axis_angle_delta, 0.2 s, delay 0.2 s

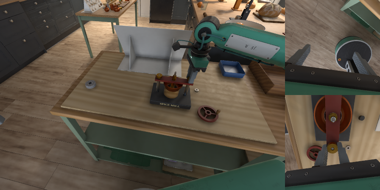R 541 -325 152, 0 0 -100, 98 -21 0, 25. L 436 419 191, 0 0 -100, 0 -100 0, 110. Base. Camera 133 -16 526, 68 -15 -72, -21 -98 0

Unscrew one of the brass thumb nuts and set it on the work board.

right position: 0.1 -0.1 0.0; rotation: 0.00 0.00 1.00 51.6; gripper: 0.0
left position: 0.0 0.0 0.0; rotation: 0.49 -0.87 -0.02 0.1
base: 0.0 0.0 0.0
